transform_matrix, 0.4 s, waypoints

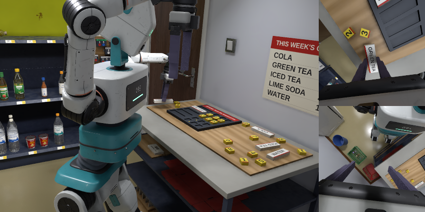R 340 -153 424, 0 0 -100, 0 100 0, 128. L 54 668 71, -12 -5 -99, 47 -88 -1, 35. Base. Camera 536 -972 584, -28 91 -31, 95 31 5
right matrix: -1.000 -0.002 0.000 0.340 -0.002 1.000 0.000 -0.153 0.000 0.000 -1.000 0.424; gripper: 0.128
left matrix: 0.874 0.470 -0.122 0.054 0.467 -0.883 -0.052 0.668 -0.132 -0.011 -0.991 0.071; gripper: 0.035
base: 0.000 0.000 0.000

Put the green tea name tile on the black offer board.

right matrix: -1.000 -0.001 0.000 0.340 -0.001 1.000 0.001 -0.153 0.000 0.001 -1.000 0.424
left matrix: 0.493 0.868 -0.054 0.099 0.866 -0.496 -0.065 0.650 -0.083 -0.015 -0.996 0.083; gripper: 0.001
